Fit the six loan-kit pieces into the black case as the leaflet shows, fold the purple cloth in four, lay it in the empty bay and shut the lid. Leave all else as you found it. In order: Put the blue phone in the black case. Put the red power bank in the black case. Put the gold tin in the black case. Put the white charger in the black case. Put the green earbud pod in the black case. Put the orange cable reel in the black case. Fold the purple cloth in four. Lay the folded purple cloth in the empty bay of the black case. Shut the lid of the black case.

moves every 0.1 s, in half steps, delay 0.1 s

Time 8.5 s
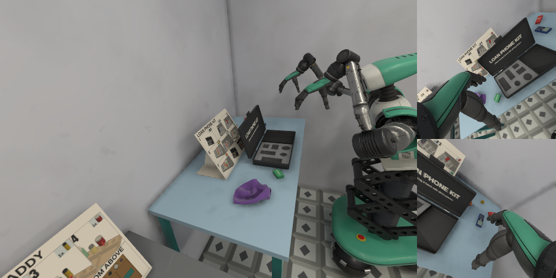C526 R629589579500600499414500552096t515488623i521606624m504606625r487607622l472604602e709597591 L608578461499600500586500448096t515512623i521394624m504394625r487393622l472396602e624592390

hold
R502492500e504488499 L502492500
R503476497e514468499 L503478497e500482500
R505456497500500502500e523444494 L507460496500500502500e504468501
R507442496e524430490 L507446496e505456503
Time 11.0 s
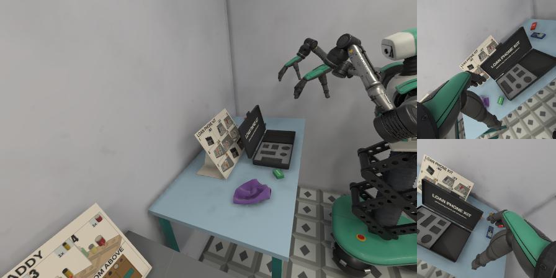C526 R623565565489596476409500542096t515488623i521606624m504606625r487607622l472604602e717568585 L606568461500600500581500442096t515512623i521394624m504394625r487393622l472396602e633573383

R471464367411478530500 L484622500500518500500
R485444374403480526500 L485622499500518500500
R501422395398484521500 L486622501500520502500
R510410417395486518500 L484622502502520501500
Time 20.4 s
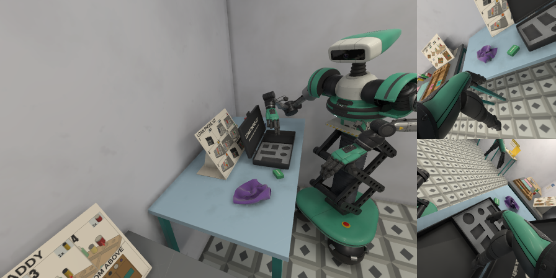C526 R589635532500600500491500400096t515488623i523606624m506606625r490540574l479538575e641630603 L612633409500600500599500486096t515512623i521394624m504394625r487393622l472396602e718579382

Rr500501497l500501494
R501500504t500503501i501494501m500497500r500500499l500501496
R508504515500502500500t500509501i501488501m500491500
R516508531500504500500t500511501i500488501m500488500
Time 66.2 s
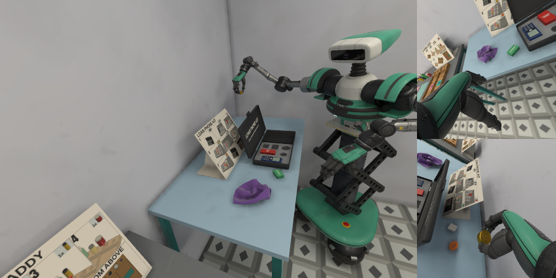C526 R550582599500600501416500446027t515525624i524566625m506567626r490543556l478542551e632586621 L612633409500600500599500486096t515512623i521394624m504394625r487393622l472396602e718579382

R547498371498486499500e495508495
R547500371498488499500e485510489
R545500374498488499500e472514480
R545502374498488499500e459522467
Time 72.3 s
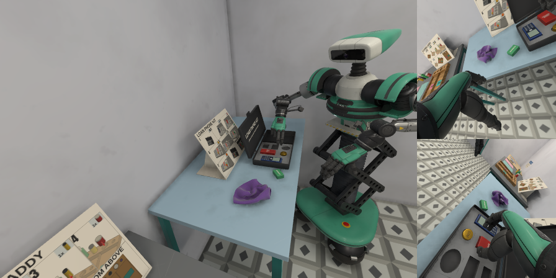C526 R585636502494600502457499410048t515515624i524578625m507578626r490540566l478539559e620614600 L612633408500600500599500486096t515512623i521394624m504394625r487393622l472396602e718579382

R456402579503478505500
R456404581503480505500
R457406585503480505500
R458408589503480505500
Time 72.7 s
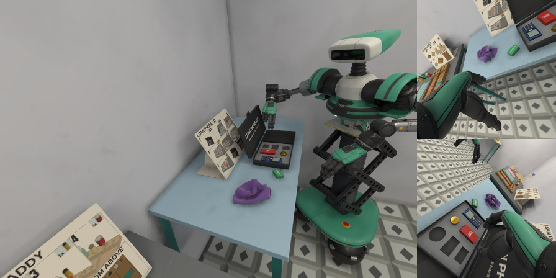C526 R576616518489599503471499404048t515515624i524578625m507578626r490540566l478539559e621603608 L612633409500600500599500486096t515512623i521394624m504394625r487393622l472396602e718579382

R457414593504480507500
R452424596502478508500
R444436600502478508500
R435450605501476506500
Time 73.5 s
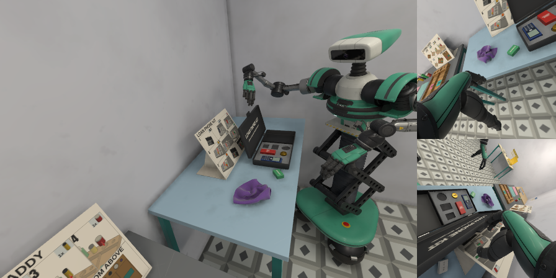C526 R553591558477597498504499400048t515515624i524578625m507578626r490540566l478539559e620592610 L612633409500600500599500486096t515512623i521394624m504394625r487393622l472396602e718579382

R444590574500466510500
R460614555500466508500
R476628537500466508500
R490634525499464506500
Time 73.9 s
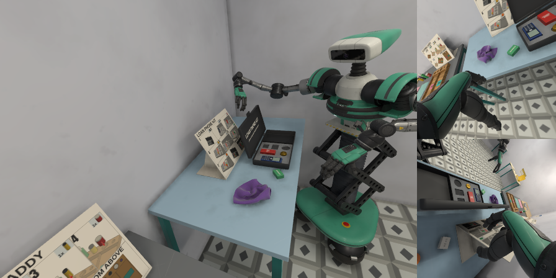C526 R541606573473596491528499404048t515515624i524578625m507578626r490540566l478539559e618595607 L612633409500600500599500486096t515512623i521394624m504394625r487393622l472396602e718579382

R500630516499464506500e502530491
R506622507499464504500e501528487
R509600504499470504500
R508572500500478502500
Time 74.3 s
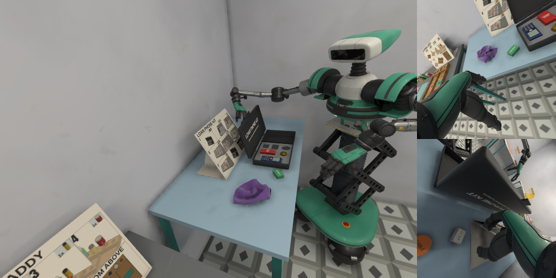C526 R540633576472594483551499414048t515515624i524578625m507578626r490540566l478539559e618601605 L612633409500600500599500486096t515512623i521394624m504394625r487393622l472396602e718579382

R504540501500488502500
R502516500
hold
hold
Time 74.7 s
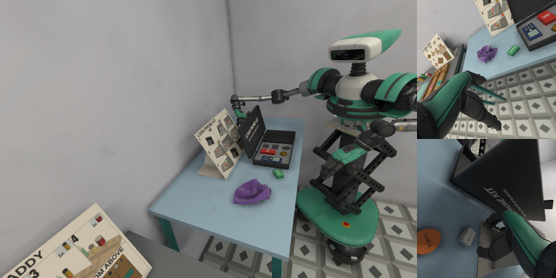C526 R541643577473594479559500420048t515515624i524578625m507578626r490540566l478539559e618604603 L612633409500600500599500486096t515512623i521394624m504394625r487393622l472396602e718579382

hold
hold
R502514501t500495500i500506500m500505500
R502532501t500489500i500511500m500511500
R504554501t500489500i500511500m500511500
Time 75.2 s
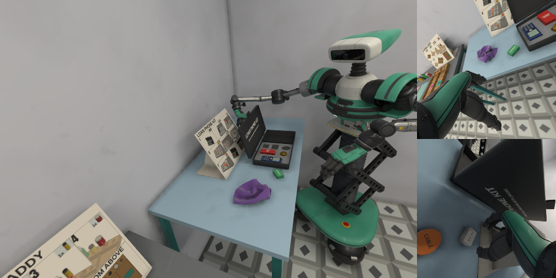C526 R541645577473594480559500420054t515513624i524581625m507581626r490540566l478539559e618604604 L612633409500600500599500486096t515512623i521394624m504394625r487393622l472396602e718579382

R504564501
R504560501
R502544500
R500524500
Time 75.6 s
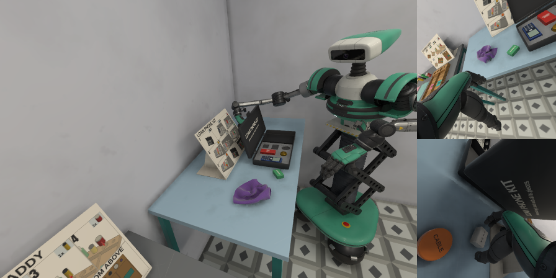C526 R542657577473594480559500419072t515504624i524590625m507590626r490540566l478539559e619608602 L612633409500600500599500486096t515512623i521394624m504394625r487393622l472396602e718579382

R500508500
hold
hold
hold
R500500502t500507500i500494500m500495500
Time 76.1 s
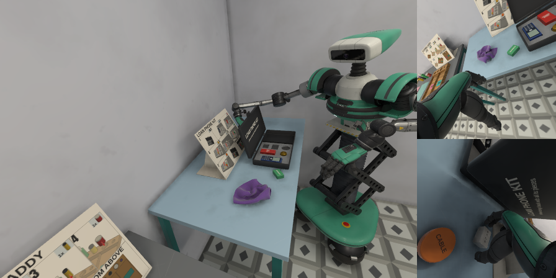C526 R542659577473594480559500419072t515504624i524590625m507590626r490540566l478539559e619609602 L612633409500600500599500486096t515512623i521394624m504394625r487393622l472396602e718579382

Rt500512500i500489500m500489500
Rt500513500i500488500m500488500
Rt500511500i500488500m500488500
R498498500t500505500i500493500
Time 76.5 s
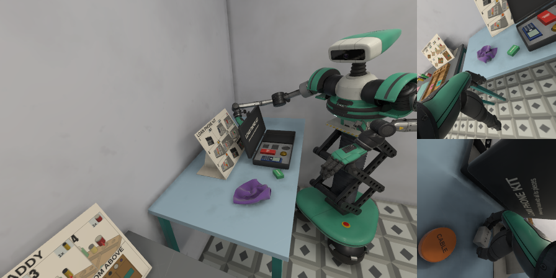C526 R542659577473594480559500419048t515516624i524579625m507579626r490540566l478539559e619609602 L612633409500600500599500486096t515512623i521394624m504394625r487393622l472396602e718579382

Rt501508499i499495499m500495498r500500499
Rt502524494i498490498m499490496r500500497l501500498
Rt504539487i498483496m499483494
R502496500t504539486i498481495m499482494r500500497l501500497
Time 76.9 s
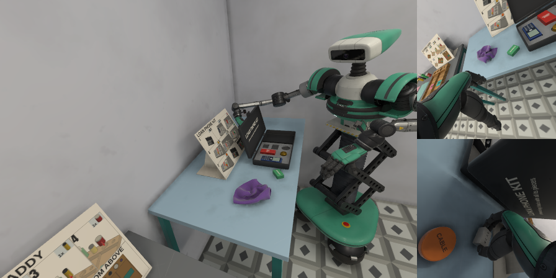C526 R541659577473594480559500419041t515519624i523575625m506575625r490540564l479540558e619609601 L612633409500600500599500486096t515512623i521394624m504394625r487393622l472396602e718579382

R502490500t504540485i498477494m499479493r500500497
R500480502t503540485l501500498
R500472500t503538486i499478494r500500497l500500498
R500466500t502535488i499480495m500482494l500500498
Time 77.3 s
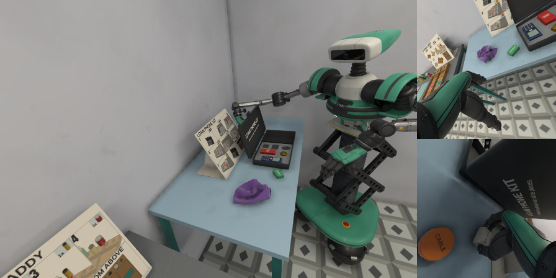C526 R541656577473594480559500419040t515520624i523574625m506574625r490540561l479540555e619609602 L612633409500600500599500486096t515512623i521394624m504394625r487393622l472396602e718579382

R500464500t502532490i499483496m500484495r500501497l500500498
R500466500t502529492i498485497m500486496l500501498
R500472500t502526493i498486497r500501498l500501498
R500484500t501525494m500487497r500501498
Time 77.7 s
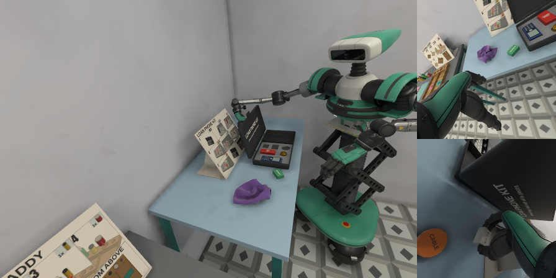C526 R541649577472594480559500419040t515520624i524575625m506575625r490541558l479540553e619607603 L612633409500600500599500486096t515512623i521394624m504394625r487393622l472396602e718579382

Rt501524494i499487498m500488497l500501499
Rt501523494r500501499l500501499
Rt502524494r499502499
R500496500t502526493i499487497m499487496
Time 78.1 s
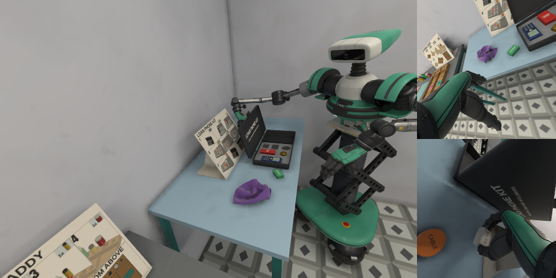C526 R541648577473594480559500419040t514519624i524574626m507575625r490542556l478542551e619606603 L612633409500600500599500486096t515512623i521394624m504394625r487393622l472396602e718579382

R500480500
R500460500
R498428500500506500500e499474513
R496402499500514500500
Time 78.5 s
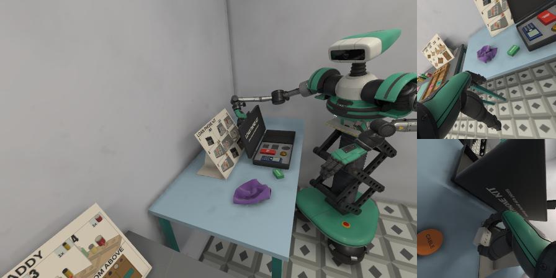C526 R541643577472594480559500419040t514519624i524574625m507575625r490543556l478542551e618605604 L612633409500600500599500486096t515512623i521394624m504394625r487393622l472396602e718579382

R490380500500526500500t502527493i498486497m499486496
R487372497500536500500
R486366495500544500500
R495370487500548500500
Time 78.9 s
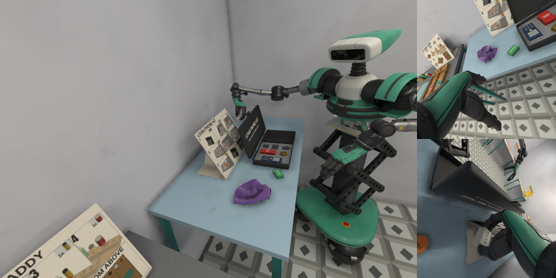C526 R539619577469594486542500409040t514519624i523574625m506575625r490543556l478542551e618598607 L612633409500600500599500486096t515512623i521394624m504394625r487393622l472396602e718579382

R520380470500550500500e522472532
R548398451500548500500
R576424434498542500500
R594450423498536500500
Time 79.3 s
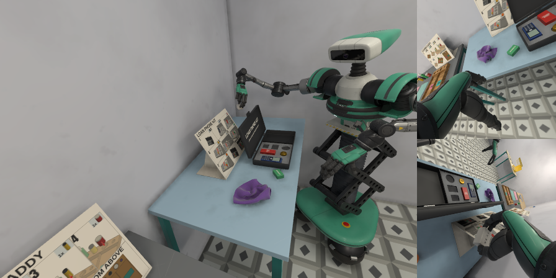C526 R545596570466594497509501400040t514519624i523574625m506575625r490543556l478542551e622593612 L612633409500600500599500486096t515512623i521394624m504394625r487393622l472396602e718579382

R598476412498536500500
R594498405498540500500
R577530401498544499500
R560560401498544499500
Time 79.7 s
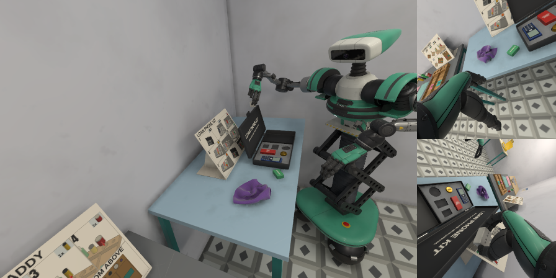C526 R564592553466594507482501402040t514519624i523574625m506575625r490543556l478542551e633588622 L613633409500600500599500486096t515512623i521394624m504394625r487393622l472396602e718579382

R538588410498540499500
R524604422498532500500
R513616435498526500500
R508620442498520500500
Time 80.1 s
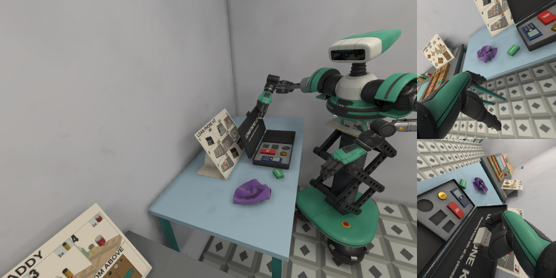C526 R571610536469594515456500410040t514519624i523574625m506575625r490543556l478542551e632592621 L612633409500600500599500486096t515512623i521394624m504394625r487393622l472396602e718579382

R505626453500512500500e493550479
R503626462500506500500
R503620477500500500500
R503610487500494500500
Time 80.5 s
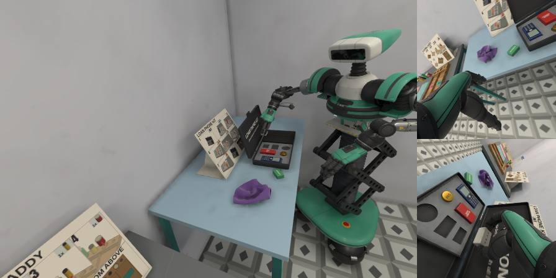C526 R572635527471594517449500414040t514519624i523574625m506575625r490543556l478542551e630602616 L612633409500600500599500486096t515512623i521394624m504394625r487393622l472396602e718579382

R502584493
R501558498500496500500
R500530500
hold
